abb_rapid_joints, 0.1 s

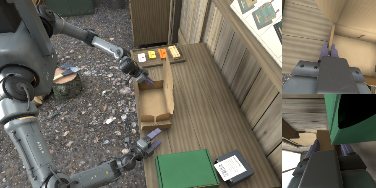R joints 36 60 -90 91 36 12 142, 539 -245 65, 79 59 -13, 0 -22 -98, 68. L joints 32 33 -53 102 -32 -66 88, 561 128 59, 64 -1 -77, -2 -100 0, 12. Torso joints 490. Base. Camera 434 -738 989, 4 65 -76, 99 -12 -5
T_ROB_R: MoveAbsJ [35.6,59.7,-90.1,91.1,35.6,12.1,142.3], vmax, fine, tool0;
T_ROB_R: g_MoveTo 67.6;
T_ROB_L: MoveAbsJ [31.5,32.9,-53.5,102.2,-32.0,-66.3,88.2], vmax, fine, tool0;
T_ROB_L: g_MoveTo 12.3;
Set_torso [489.9];
Set_base [0.0,0.0,0.0];

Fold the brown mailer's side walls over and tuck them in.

T_ROB_R: MoveAbsJ [35.5,59.7,-90.2,92.2,35.8,10.0,140.6], vmax, fine, tool0;
T_ROB_L: MoveAbsJ [32.3,33.4,-56.7,100.5,-28.1,-65.4,87.5], vmax, fine, tool0;
T_ROB_L: g_MoveTo 6.7;
Set_torso [488.8];
Set_base [0.1,0.0,0.0];
